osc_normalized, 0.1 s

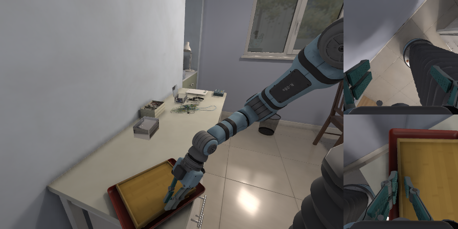R 326 -391 793, 52 3 -85, 18 -98 8, 15. L 253 289 1052, 0 0 -100, 0 -100 0, 120. Camera 464 -58 1277, -36 -84 -42, -92 39 1

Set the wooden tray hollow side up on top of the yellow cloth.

[0.008, -0.001, 0.063, 0.000, 0.000, 0.000, 0.63, 0.000, 0.000, 0.000, 0.000, 0.000, 0.000, -1.00]
